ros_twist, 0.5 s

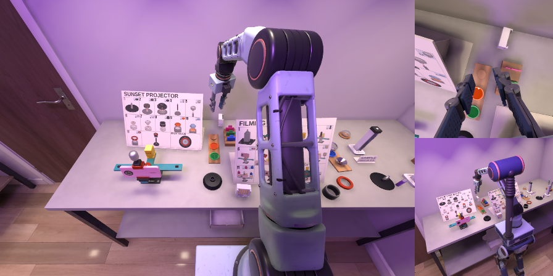R 684 87 220, 23 8 -97, 46 -89 3, 37. Base. Head 0 46. Camera 1 135 695, 70 0 -72, 0 -100 0

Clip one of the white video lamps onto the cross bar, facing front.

twist: {linear: {x: 0.172, y: -0.063, z: -0.153}, angular: {x: 0.08, y: -0.04, z: -0.92}}
gripper: {position: 0.037}
cmd_vel: {linear: {x: 0.000, y: 0.000}, angular: {z: 0.000}}
head: {pan: 0.00, tilt: 0.00}
